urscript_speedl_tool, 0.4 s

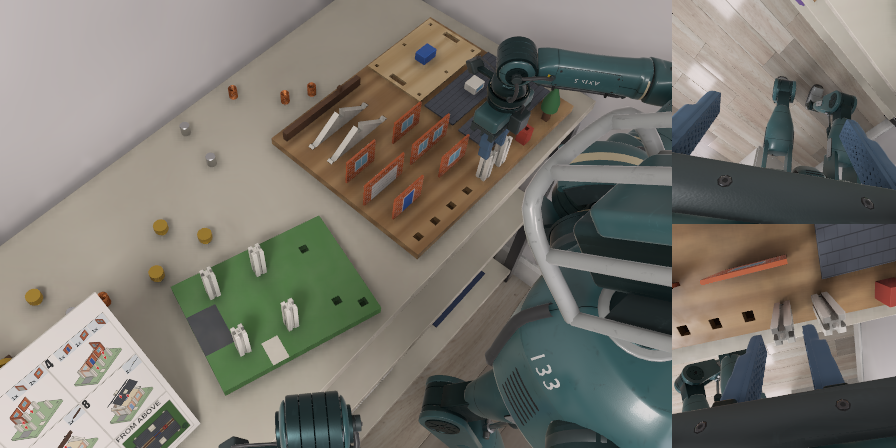R 287 1001 808, 0 100 0, 69 0 72, 34. L -20 853 188, 0 100 0, 18 0 98, 110. Base. Camera 1114, 0 84 54, 100 0 0

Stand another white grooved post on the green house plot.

speedl(in_tool([0.000, 0.000, 0.088, 0.00, 0.00, 0.00]), a=5) # right
rq_move(175) # right
speedl(in_tool([0.000, 0.000, 0.000, 0.00, 0.00, 0.00]), a=5) # left
rq_move(0) # left
set_base([0.000, 0.000, 0.000])
